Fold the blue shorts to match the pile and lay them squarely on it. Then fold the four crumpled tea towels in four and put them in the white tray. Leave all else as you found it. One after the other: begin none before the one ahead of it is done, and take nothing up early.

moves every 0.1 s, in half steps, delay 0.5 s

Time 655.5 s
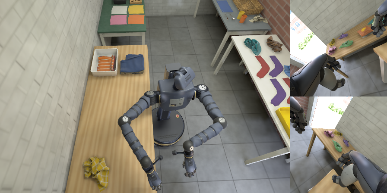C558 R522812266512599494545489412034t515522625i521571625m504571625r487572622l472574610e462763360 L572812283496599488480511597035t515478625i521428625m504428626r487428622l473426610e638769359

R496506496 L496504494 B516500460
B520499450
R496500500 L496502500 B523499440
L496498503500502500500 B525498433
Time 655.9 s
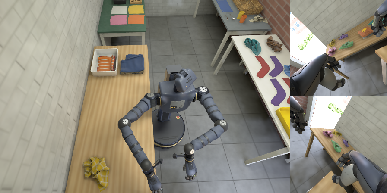C558 R517811266511599492543488410034t515522625i521571625m504571625r487572622l472574610e461763359 L568811282495599488482511598035t515478625i521428625m504428626r487428622l473426610e637769355

R496498503500502500500 B528498428
L497500501 B530498425
B531498423
B531498421
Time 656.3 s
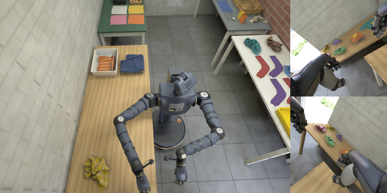C558 R494812266510599491531489405034t515522625i521571625m504571625r487572622l472574610e450763366 L547812275494599489496511599035t515478625i521428625m504428626r487428622l473426610e623769337

B530498423
B529498427
B527498432
B524498439
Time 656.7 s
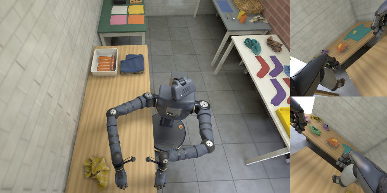C558 R451812275508599489505489401034t515522625i521571625m504571625r487572622l472574610e436763382 L504812271491599491521511597035t515478625i521428625m504428626r487428622l473426610e598770314

R503500499 L503500499 B520499449
B516499460
B512499470
R505496498 L505498498 B508499481
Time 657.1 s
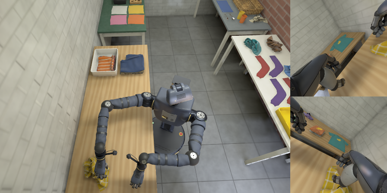C558 R417812292505599488484489402034t515522625i521571625m504571625r487572622l472574610e425763399 L468812276489599493542511590035t515478625i521428625m504428626r487428622l473426610e569770298

hold
R504498497500498500500
L504498500
L502498501500498500500
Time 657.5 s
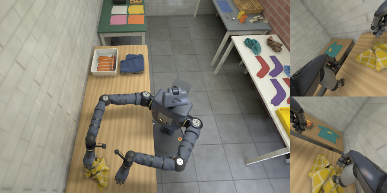C558 R401812303504599487473489404034t515522625i521571625m504571625r487572622l472574610e421763410 L450812281489599494552511585035t515478625i521428625m504428626r487428622l473426610e550770291

hold
L498500499500500500500
hold
hold
